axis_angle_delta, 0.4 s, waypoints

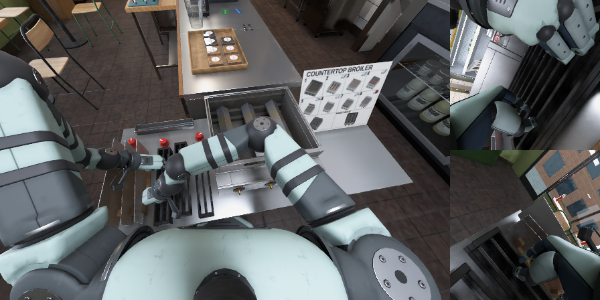R 233 247 804, 9 1 -100, -17 98 -1, 3, tips 12 28 105, 13 51 105, 5 37 62, -8 34 56. L 362 268 807, 21 4 -98, -17 99 0, 5, tips 13 -27 104, 13 -52 106, 6 -37 62, -8 -34 55. Base. Head 0 60. Camera 120 2 1390, 49 0 -87, 0 -100 0

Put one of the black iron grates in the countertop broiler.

right position: -0.1 0.1 -2.2; gripper: 0.4; thumb: 0.0 -0.1 0.0; index: 0.0 0.1 0.0; middle: 0.0 0.0 -0.1; ring: 0.0 0.0 0.0
left position: 0.2 0.0 -2.6; rotation: -0.19 0.98 -0.01 0.4; gripper: 0.5; thumb: 0.0 0.1 0.0; index: 0.0 0.0 0.0; middle: 0.0 0.0 0.0; ring: 0.0 0.0 0.0
base: 0.0 0.0 0.0
